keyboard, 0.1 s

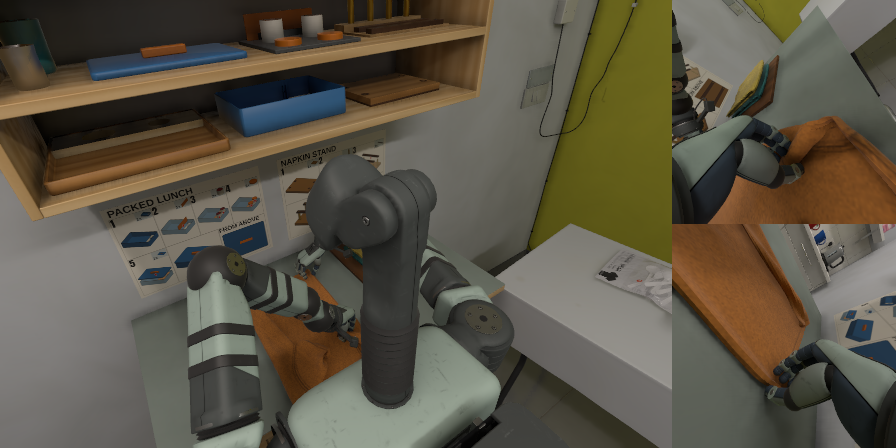R -132 786 898, -12 98 13, -89 -5 -45, 15, tips 13 25 104, 17 53 106, 3 51 106, -11 53 102. L -16 780 648, 2 100 5, -44 6 -90, 20, tips 13 -22 104, 18 -53 106, 3 -56 105, -11 -55 102. Base. Camera 800, -3 55 83, 100 6 0

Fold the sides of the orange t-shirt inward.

R> a1 x10 thumb 0 1 0 index 0 -2 0 middle 0 -1 0 ring 0 -2 0 L> s1 x8 thumb 0 -1 0 index 0 2 0 middle 0 1 0 ring 0 2 0
